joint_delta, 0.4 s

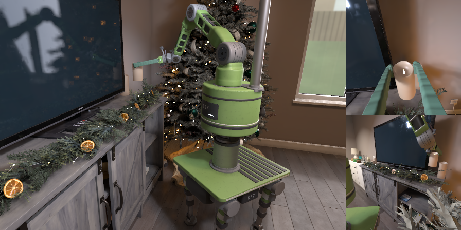R joints 90 51 94 -61 -57 31, 298 -808 619, 73 -65 -22, -67 -75 0, 77. Torso joints 41. Camera 1037 1026 838, -48 -82 -31, -87 50 2

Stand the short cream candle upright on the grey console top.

R493551433484502518491
